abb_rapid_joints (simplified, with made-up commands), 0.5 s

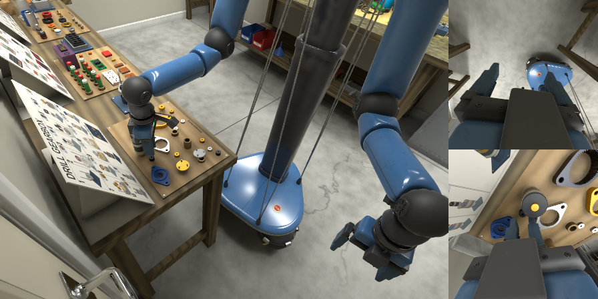R joints 3 16 77 0 -93 47, 531 -238 867, 0 0 -100, -76 -65 0, 22. L joints 25 14 90 0 -104 -25, 476 403 924, 0 0 -100, 0 -100 0, 94. Torso joints 788. Base. Camera 832 242 1484, -56 -36 -75, -61 79 7
T_ROB_R: MoveAbsJ [2.8,15.5,77.1,-0.1,-92.6,47.0], v10, fine, tool0;
T_ROB_R: g_MoveTo 22.0;
T_ROB_L: MoveAbsJ [25.4,13.6,90.0,0.0,-103.6,-25.4], v10, fine, tool0;
T_ROB_L: g_MoveTo 94.0;
Set_torso [788.2];
Set_base [0.0,0.0,0.0];

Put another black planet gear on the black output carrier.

T_ROB_R: MoveAbsJ [2.8,15.9,72.8,0.3,-88.5,51.7], v50, fine, tool0;
T_ROB_R: g_MoveTo 27.0;
